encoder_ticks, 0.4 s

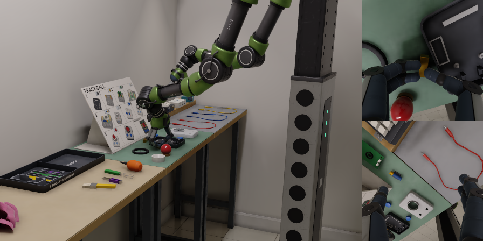R joints 11 18 76 39 -76 109, 624 -258 954, 6 1 -100, -57 -82 -4, 126, tips 0 -75 146, 12 74 147, -12 74 147. L joints -2 12 60 37 -89 62, 487 138 809, 1 0 -100, -40 -92 0, 5, tips 0 11 128, 12 -11 130, -12 -11 130. Torso joints 790. Base. Camera -529 1839 1379, 46 -86 -22, -88 -48 2
2176,2258,2908,2487,1186,3291,126,0,-75,146,12,74,147,-12,74,147,2023,2190,2727,2469,1035,2754,5,0,11,128,12,-11,130,-12,-11,130,790,0,0,2048

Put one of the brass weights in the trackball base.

2176,2257,2911,2487,1185,3291,126,0,-75,146,12,74,147,-12,74,147,2020,2164,2811,2479,1010,2818,0,0,8,128,12,-8,129,-12,-9,129,790,0,0,2048
